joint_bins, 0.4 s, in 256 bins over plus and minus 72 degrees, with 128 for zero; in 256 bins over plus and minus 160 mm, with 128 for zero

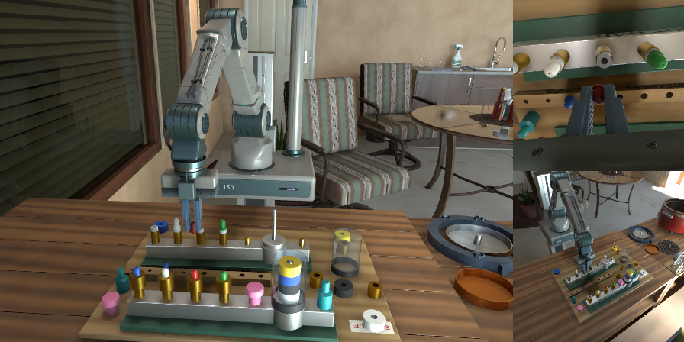R joints 11 36 4 90 -3 54 -8, 614 -77 917, 1 0 -100, -4 100 0, 11. Torso joints 476. Base. Camera 1330 114 1308, -94 -7 -34, -8 100 0

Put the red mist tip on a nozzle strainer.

128 121 128 139 128 124 128 21 128 128 128 128
